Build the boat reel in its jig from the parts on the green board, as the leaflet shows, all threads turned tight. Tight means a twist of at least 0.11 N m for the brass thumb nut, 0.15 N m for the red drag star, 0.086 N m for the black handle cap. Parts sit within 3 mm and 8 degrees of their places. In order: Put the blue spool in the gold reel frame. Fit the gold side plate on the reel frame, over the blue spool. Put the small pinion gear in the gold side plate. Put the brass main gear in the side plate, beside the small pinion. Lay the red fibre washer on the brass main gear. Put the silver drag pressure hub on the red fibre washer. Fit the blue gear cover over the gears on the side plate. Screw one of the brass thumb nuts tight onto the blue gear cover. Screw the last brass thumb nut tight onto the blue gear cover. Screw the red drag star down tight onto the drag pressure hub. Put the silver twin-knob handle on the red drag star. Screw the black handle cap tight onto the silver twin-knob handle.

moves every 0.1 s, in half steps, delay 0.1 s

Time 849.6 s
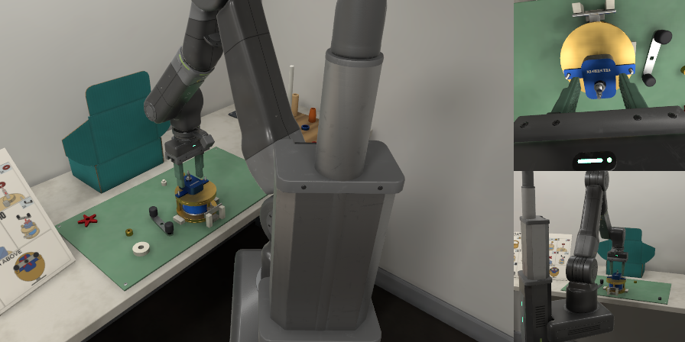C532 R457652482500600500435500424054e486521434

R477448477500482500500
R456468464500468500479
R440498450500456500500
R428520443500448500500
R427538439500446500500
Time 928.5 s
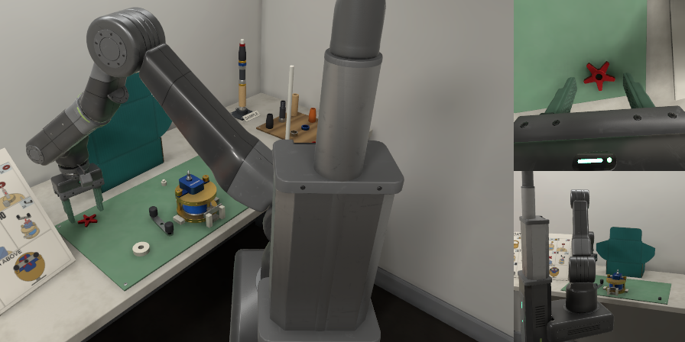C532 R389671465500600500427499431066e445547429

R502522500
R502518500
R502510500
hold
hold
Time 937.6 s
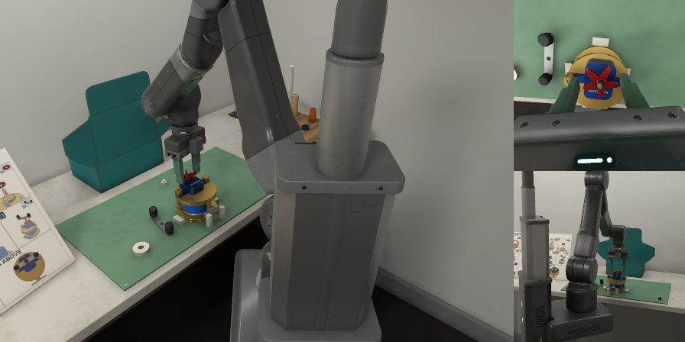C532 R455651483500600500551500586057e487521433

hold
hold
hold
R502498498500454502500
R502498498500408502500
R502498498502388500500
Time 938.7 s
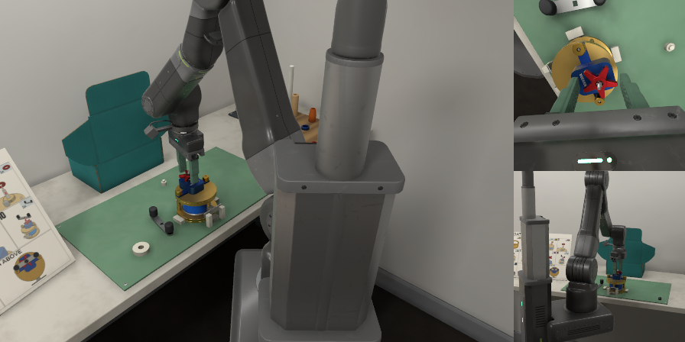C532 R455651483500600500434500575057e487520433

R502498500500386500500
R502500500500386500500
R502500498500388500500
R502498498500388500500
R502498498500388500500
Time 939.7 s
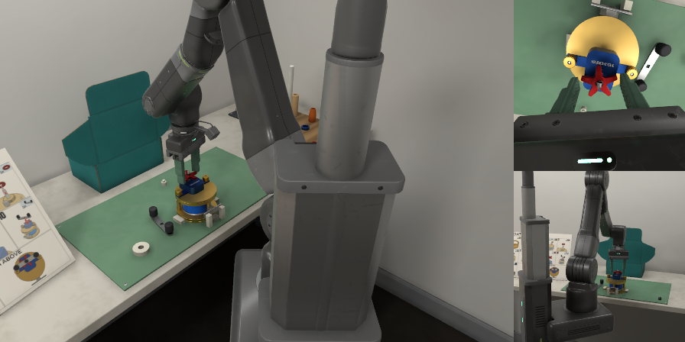C532 R456651483500600500466500406057e487520433

R500498500500386500500
R502500500500388500500
R502498498500388500500
R502498498502388500500
R502498500502386500500
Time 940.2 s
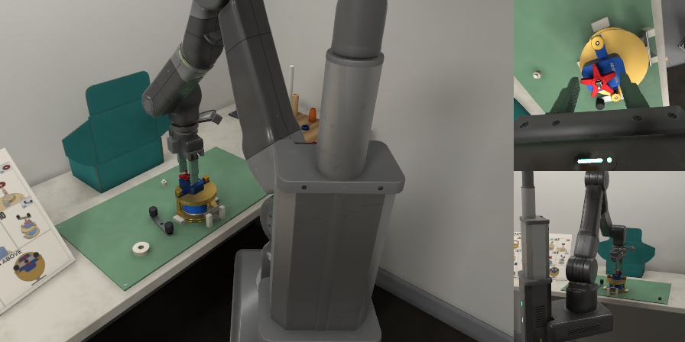C532 R455651483500600500564500423057e487520433

R502500500500392500500
R502500500500424500500
R502500498500460500481
R502498498500484500500
hold
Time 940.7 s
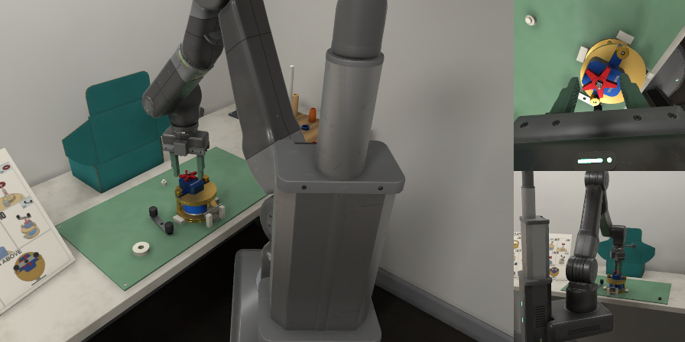C532 R456651483500600500598500480057e487520433

hold
R502498498500508500500
R502498498500546500500
R502498498500588500500
R502498498500610500500
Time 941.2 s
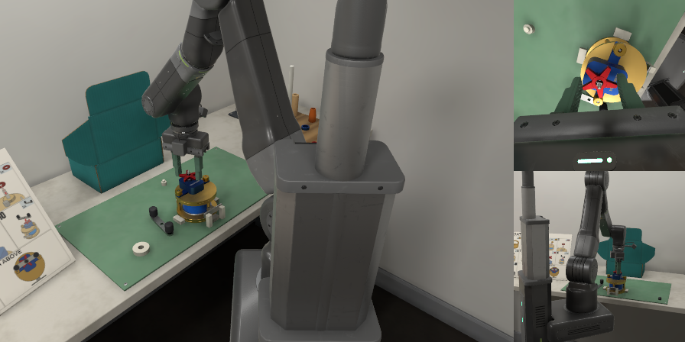C532 R455651483500600500592500460049e487520433

R502498498500612500500
R502498498500612500500
R502498498500614500500
R502498498500614500500
R502498498500612500500
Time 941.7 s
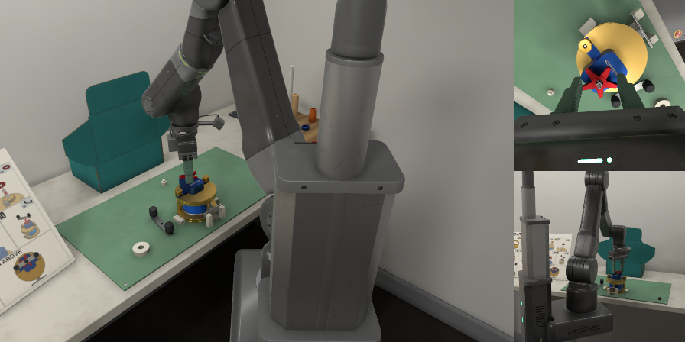C532 R455651483500600500513500401049e487520433

R502498498500612500500
R502498498500614500500
R502498498500614500500
R502498498500612500500
R502498498500612500500
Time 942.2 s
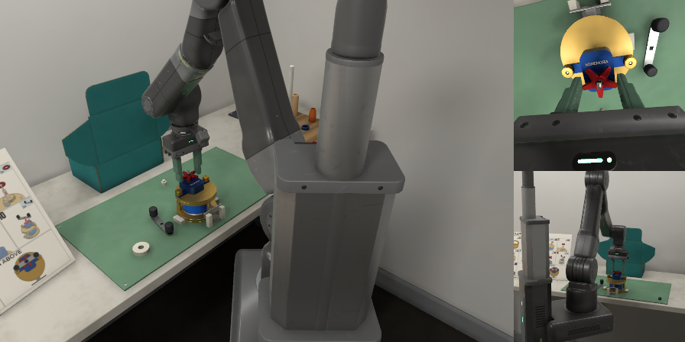C532 R455651483500600500428500431049e487521433

R502498498500614500500
R502498498500614500500
R502498498500612500500
R500498498500612500500
R500498498500614500500
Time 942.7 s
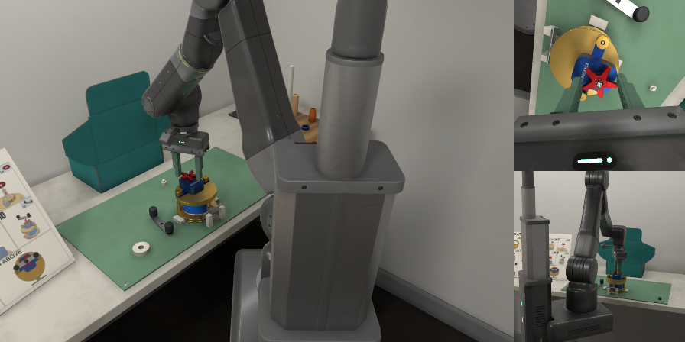C532 R456651483500600500407500536049e487521434

R500498498500614500500
R500498498500612500500
R500498498500612500500
R500498498500612500500
R500498498500614500500
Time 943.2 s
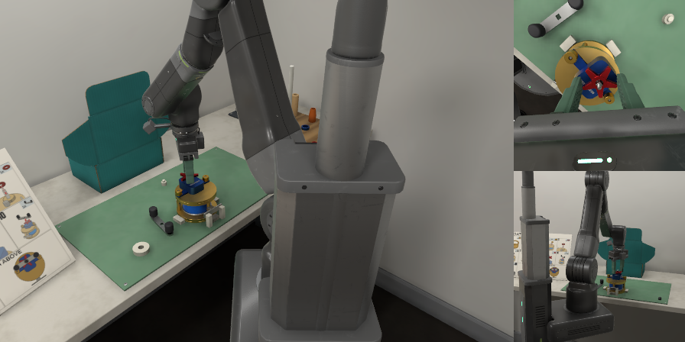C532 R456651483500600500484500599049e487521434

R500498498500608500510
R500498498500576500508
R500498498500540500500
R502498498502516500500
R502500500
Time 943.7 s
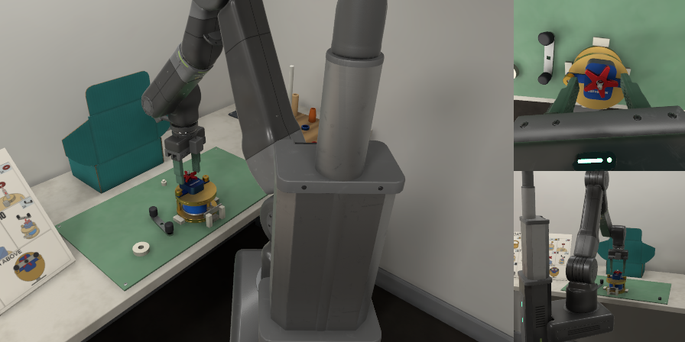C532 R455651483500600500550500586059e487521433

hold
hold
hold
R502498498
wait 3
R502498500500450502500
R502498500498402500500
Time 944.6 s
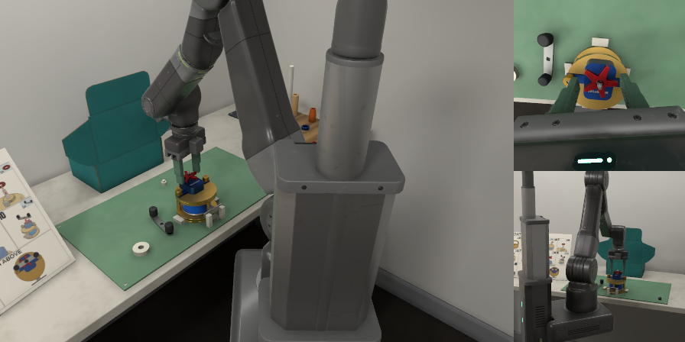C532 R455651483500600501551499586057e487521433

R502498498500382500500
R500500498500380500500
R502500498500378500500
R502500500500378500500
R502498500500380500500
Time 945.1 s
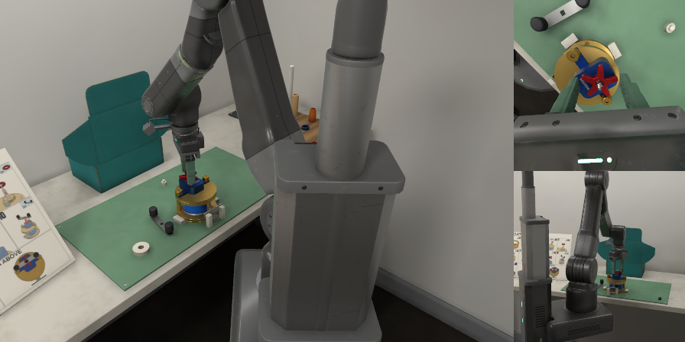C532 R455651483500600500454500589057e487521433

R502498498500380500500
R502498498500378500500
R502500498500378500500
R502500500500380500500
R502498500500380500500
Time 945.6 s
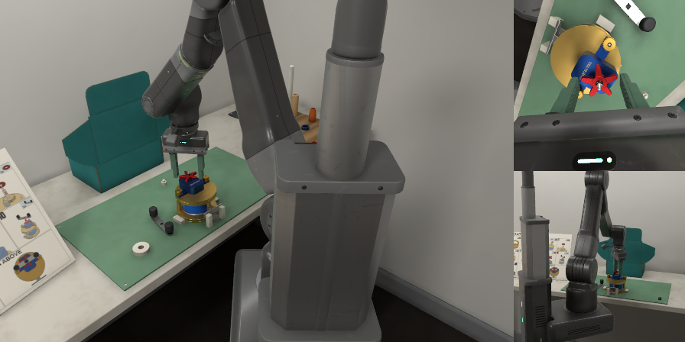C532 R455651483500600500400500498057e487521433

R502498498500380500500
R502498498500380500500
R502500498500378500500
R500498500500378500500
R502498500500380500500
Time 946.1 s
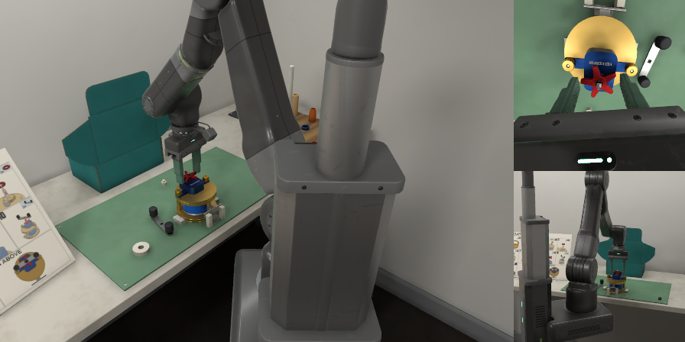C532 R456651483500600500457500410057e487521433

R502498498500380500500
R502500498502380500500
R502500498502386500500
R502498500500418500500
R500498500500456500481
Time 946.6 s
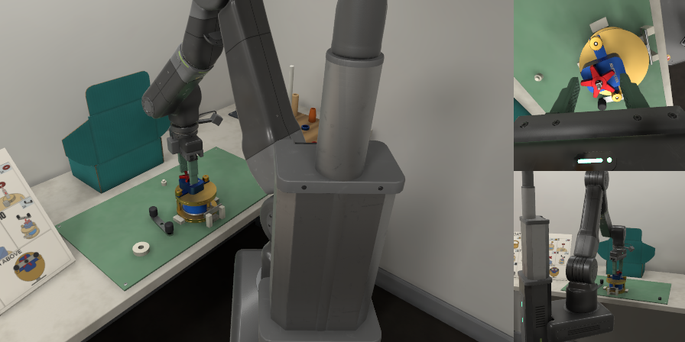C532 R456651483500600500560500420057e487521433

R500500500500484500500
R502500498
hold
hold
hold
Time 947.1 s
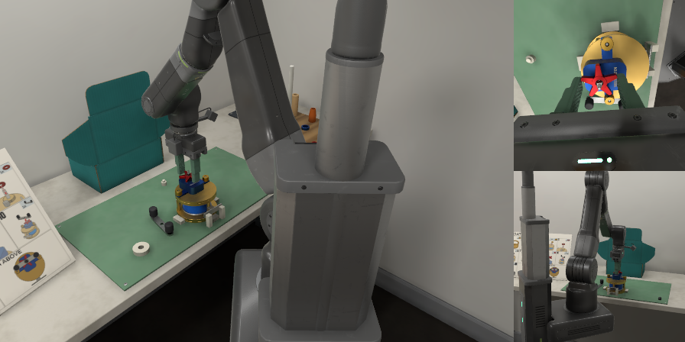C532 R455651483500600500575500434049e487521434

R502498498500508502500
R502498498500550502500
R502498498500594500500
R502498498500616500500
R502498498500620500500
R502498498500620500500
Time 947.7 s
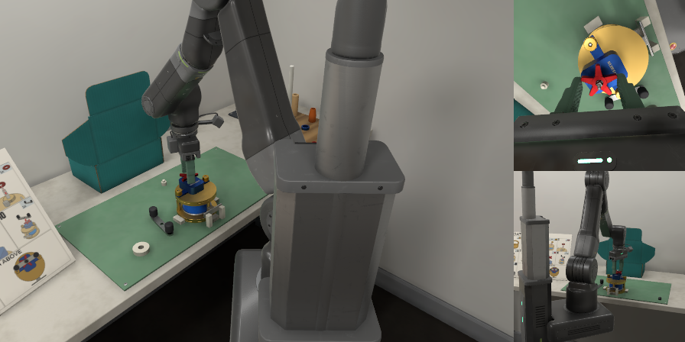C532 R455651483500600500538500407049e487521434

R502498498500620500500
R502498498500620500500
R502498498500622500500
R502498498500622500500
R502498498500620500500
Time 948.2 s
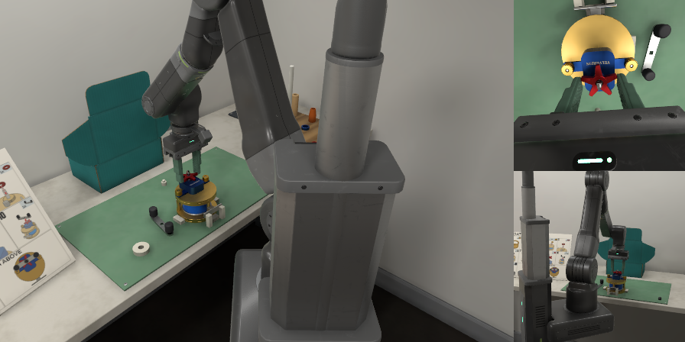C532 R455651483500600500426500433049e487521434

R502498498500620500500
R502498498500620500500
R502498498500620500500
R502498498500622500500
R502498498500622500500
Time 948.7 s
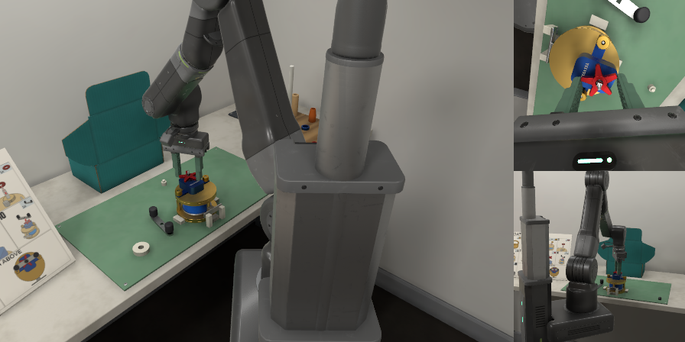C532 R455651483500600500407500536049e487521434

R502498498500620500500
R500498498500620500500
R500498498500622500500
R500498498500622502500
R500498498500614502510
